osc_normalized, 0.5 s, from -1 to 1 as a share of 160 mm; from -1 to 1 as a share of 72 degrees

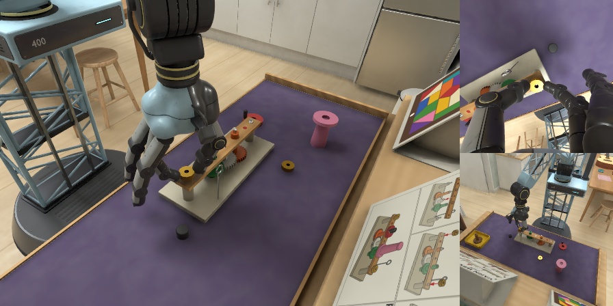R 688 -159 904, 1 0 -100, -56 -83 -1, 23, tips 0 -24 175, 30 94 176, 0 23 178, -30 95 176. Camera 934 -463 1277, -35 67 -65, 87 49 4

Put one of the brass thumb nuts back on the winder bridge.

[0.001, 0.000, 0.003, -0.003, -0.004, 0.366, 0.62, 0.000, -0.046, 0.007, 0.000, 0.000, 0.000, 0.000, 0.047, 0.009, 0.000, 0.000, 0.000]
